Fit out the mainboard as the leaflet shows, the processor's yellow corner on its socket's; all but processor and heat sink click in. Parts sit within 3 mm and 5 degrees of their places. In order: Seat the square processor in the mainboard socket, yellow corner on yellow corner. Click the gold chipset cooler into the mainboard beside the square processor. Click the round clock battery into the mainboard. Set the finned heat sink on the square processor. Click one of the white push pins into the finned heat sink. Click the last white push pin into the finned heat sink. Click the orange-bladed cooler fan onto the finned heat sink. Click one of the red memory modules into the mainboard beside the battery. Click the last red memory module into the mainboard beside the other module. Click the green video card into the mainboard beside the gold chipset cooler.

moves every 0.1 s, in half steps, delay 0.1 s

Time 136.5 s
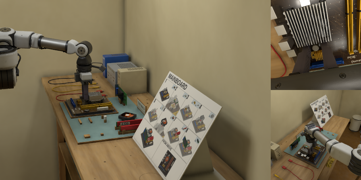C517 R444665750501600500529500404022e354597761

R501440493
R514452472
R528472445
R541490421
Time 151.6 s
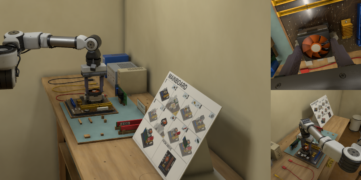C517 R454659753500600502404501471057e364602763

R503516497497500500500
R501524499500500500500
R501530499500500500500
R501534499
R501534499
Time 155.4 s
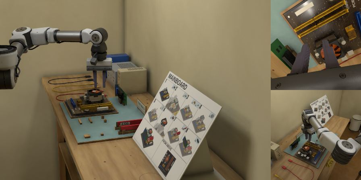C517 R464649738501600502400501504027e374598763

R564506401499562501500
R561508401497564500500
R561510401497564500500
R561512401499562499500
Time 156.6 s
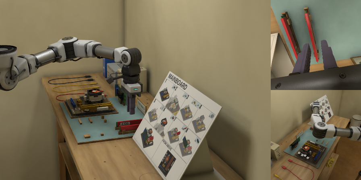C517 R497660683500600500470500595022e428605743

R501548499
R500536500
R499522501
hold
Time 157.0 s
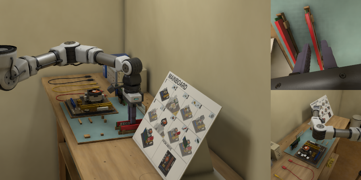C517 R498669682501600500471500596022e430609743

R500500500
hold
hold
R500500500500500500478
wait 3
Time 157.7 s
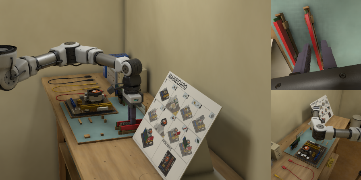C517 R498669682501600500471500596015e430610743

hold
hold
R500488500
R500470500
R499450501
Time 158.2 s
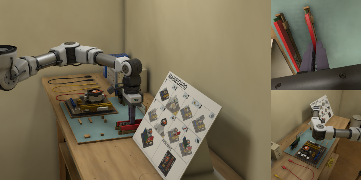C517 R498669682501600500471500596005e430610743

R495440506
R480444522
R459462549
R442478571
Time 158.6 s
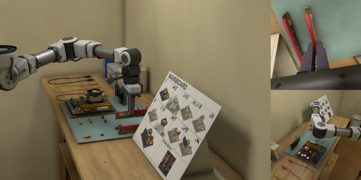C517 R497659683501600500471500596005e427604744

R431490583
R427496588
R426502589
R426506589e398520543
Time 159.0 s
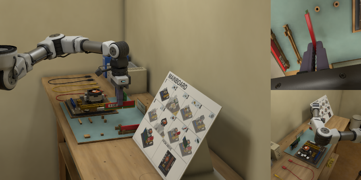C517 R483655700501600500471501596005e410603755

R426510589e396522536
R429514589e394518529
R430516588
R439518574
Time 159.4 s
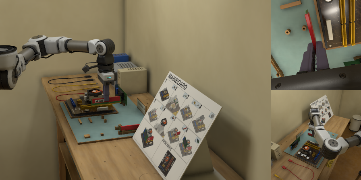C517 R470656716501600500471501596005e389607762

R454520555
R474516533
R488508513
hold
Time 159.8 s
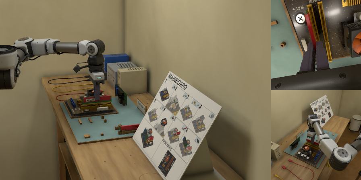C517 R459660730501600500471500596005e374610764

hold
hold
R500502500
R501504501
R501506501
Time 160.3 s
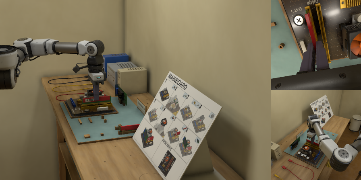C517 R458661731501600500471500596005e374610764

R500506500
R500510500
R500512500
R500516500
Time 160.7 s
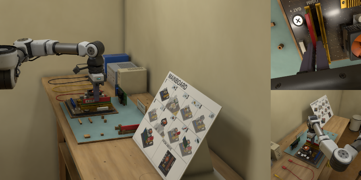C517 R458662731501600500471500596005e374611764

R501520499
R500526500
R500528500
R501536501
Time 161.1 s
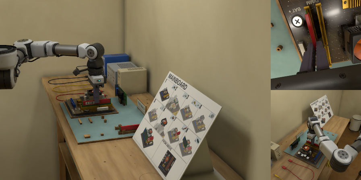C517 R458664731501600500471500596005e374611765

R501540501
R501536501
R500534500
hold
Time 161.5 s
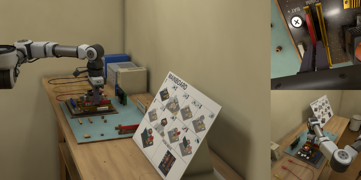C517 R459665731501600500471500596005e374612765

hold
R500522500
R500510500
R500502500
R500496500
R500494500
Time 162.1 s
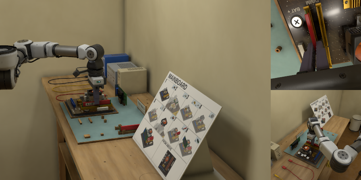C517 R459665731501600500471500596005e374612765

hold
hold
R500494500499500501513
hold
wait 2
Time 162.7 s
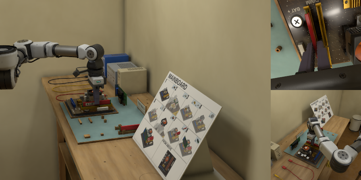C517 R459665731502600500471500596015e373612765

hold
hold
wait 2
R500486500
R503470497
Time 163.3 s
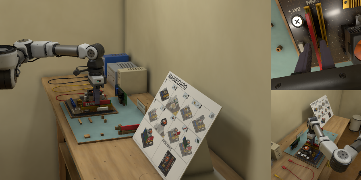C517 R459665731501600500471500596018e374612765

R516466479
R531476456
R548486433
R559490419
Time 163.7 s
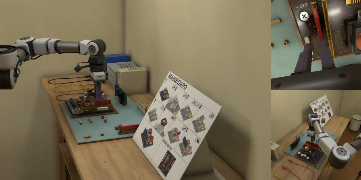C517 R460659728501600500471501596018e379608764

R563494411
R564498410
R564502413
R563504411
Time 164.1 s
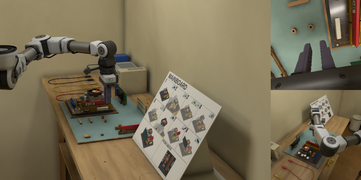C517 R474658709501600500471500596018e398606760

R563506411
R564506413
R564508413
R561512413
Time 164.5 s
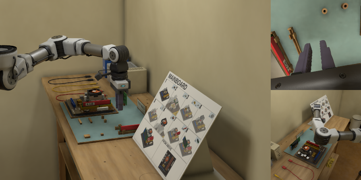C517 R486658691500600500471500596018e418605751

R557518417
R552522426e565516445
R538528448e548524457
R525534469e528520474
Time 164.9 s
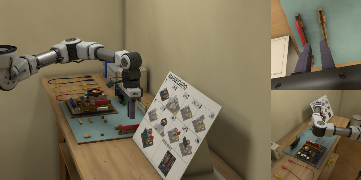C517 R497661676500600500471500596018e434606739

R512534487e512516489
R504530496
R499518499
R499508501
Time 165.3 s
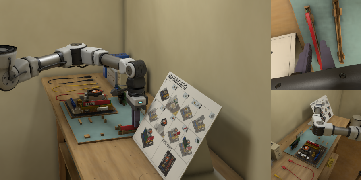C517 R502668670501600500471500596018e438610735

hold
R500500500
hold
R500500500500500500482
R500500500
hold
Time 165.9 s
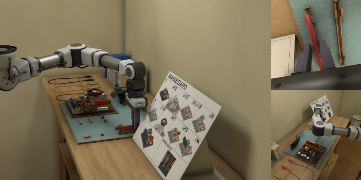C517 R501669670501600500471501596018e437610735

hold
hold
hold
R500488500
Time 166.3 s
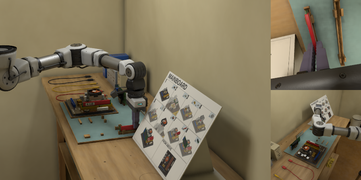C517 R501669670501600500471501596005e437610735

R500468500
R499450501
R496442504500496500500
R490448515500480500500
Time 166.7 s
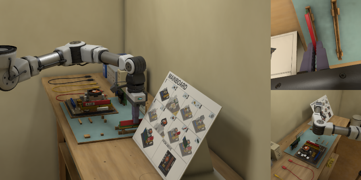C517 R501662670501600500471501596005e437607735

R479462532500458500500
R469474547500436500500
R461480556499420501500
R457482563499412501500
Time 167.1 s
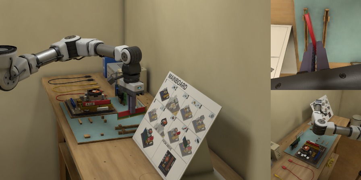C517 R496655677501600500441501581005e432602740

R456486565499410501500
R456486565501410501500
R454488564501410501500
R454490564500410500500
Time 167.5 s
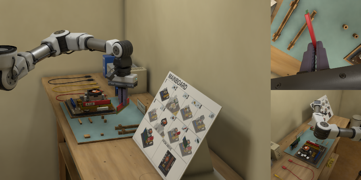C517 R488652691501600500405501530005e420598748

R456492565500410500500
R456494565500410500500
R456496565500410500500
R456498565500408500500e429490523
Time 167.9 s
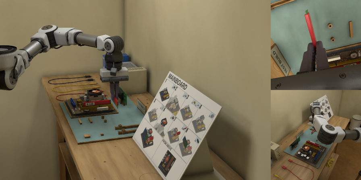C517 R479650704501600500405501468005e405594755

R456500565499410501500e427486518
R457502563499410501500e429484514
R454504564500410500500e427482510
R454506564501410501500
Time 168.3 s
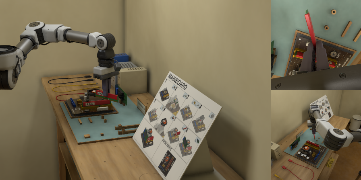C517 R470651717501600499443500418005e390591759

R456512565501410501500
R458520562500412500500
R460528558500418500500
R467534546500434500500
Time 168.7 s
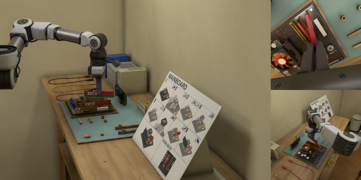C517 R462653728501600500494500400005e376588760

R479540530500458500500
R490532515500478500500
R498516506
hold
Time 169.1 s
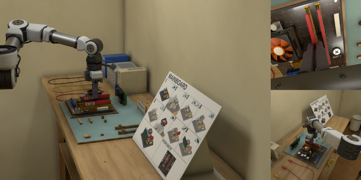C517 R457660736501600500528499404005e370589760

hold
R501502499
R503506500
R503508500
R501506501
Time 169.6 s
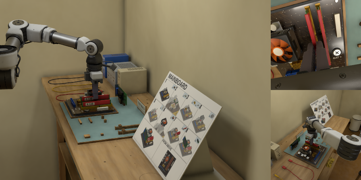C517 R457661736501600500529500404005e370589761

R500508500
R500512500
R500516500
R501520501
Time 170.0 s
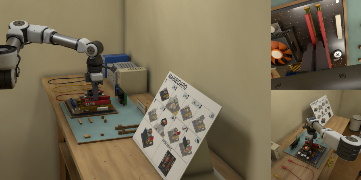C517 R457663736501600500529500404005e371590761

R501526499
R501528499
R503534500
R503540500
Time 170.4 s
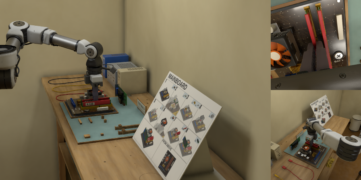C517 R457664736501600500529500404005e371591761

R503538500
hold
hold
R500522500
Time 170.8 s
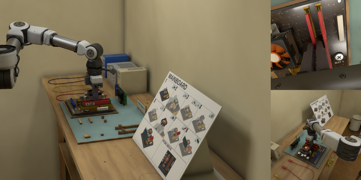C517 R457665736501600501529500404005e371591761

R500510500
R500502500
R500496500
hold
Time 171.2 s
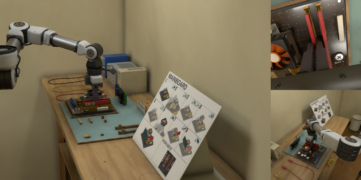C517 R457665736501600500529500404005e371591761

hold
R500496500499498501510
R500496500499498501508
hold
R500496500501500501500
hold
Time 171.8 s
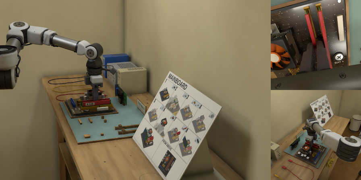C517 R457665736501600500529499404013e370591761

hold
R500500500
R500492500
R500486500
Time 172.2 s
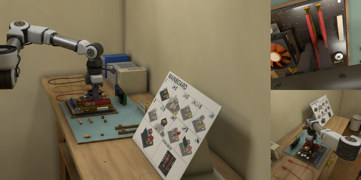C517 R457665736501600500529500404013e371591761

R500480500
R500482500
R500488500
hold
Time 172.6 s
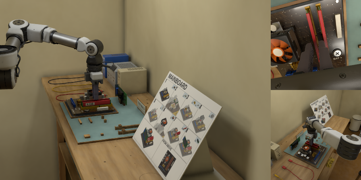C517 R457661736501600500529500404013e371589760

hold
hold
R500484500500498500513
R503468503500494500500
R515462513500474500500
